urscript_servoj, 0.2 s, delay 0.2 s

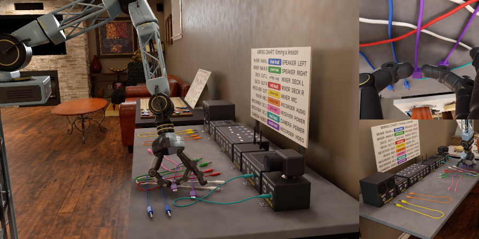R joints 4 62 -28 112 8 1 -9, 570 -387 30, 1 -44 -90, 97 -22 12, 12, tips 0 -22 160, 30 96 176, 0 13 161, -30 95 176. Torso joints 643. Camera 285 -1398 469, 29 94 -20, 95 -30 -3
servoj([0.0661, 1.0773, -0.4964, 1.9605, 0.1339, 0.0107, -0.1641])
rq_move(235)
set_thumb([0.000, -0.022, 0.160])
set_index([0.030, 0.096, 0.176])
set_middle([0.000, 0.013, 0.161])
set_ring([-0.030, 0.095, 0.176])
set_torso([0.643])

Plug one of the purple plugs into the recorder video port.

servoj([0.0634, 1.0738, -0.4993, 1.9605, 0.1335, 0.0164, -0.1640])
rq_move(255)
set_thumb([0.000, -0.009, 0.153])
set_index([0.030, 0.092, 0.177])
set_middle([0.000, -0.004, 0.152])
set_ring([-0.030, 0.093, 0.177])
